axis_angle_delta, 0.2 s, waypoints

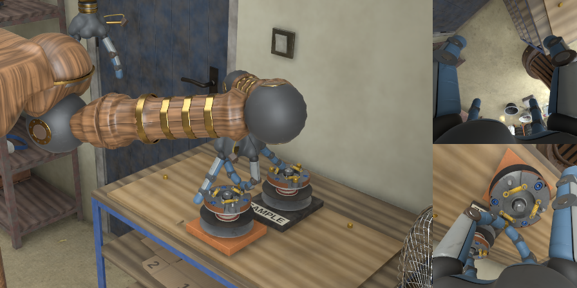R 512 -443 141, 6 -3 -100, 43 90 0, 8, tips 0 -13 163, 135 0 167, 0 14 163, -141 0 162. L 665 187 312, 0 0 -100, 0 -100 0, 195, tips 0 110 179, 110 0 179, 0 -110 179, -110 0 179. Camera -689 -1043 900, 79 44 -43, 50 -87 2

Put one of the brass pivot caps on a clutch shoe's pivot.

right position: 0.1 0.0 -0.6; gripper: 0.0; thumb: 0.0 0.4 -0.3; index: 0.6 0.0 -0.5; middle: 0.0 -0.6 -0.4; ring: 0.0 0.0 0.0
left position: 0.0 0.0 0.0; rotation: -0.96 -0.28 0.01 0.1
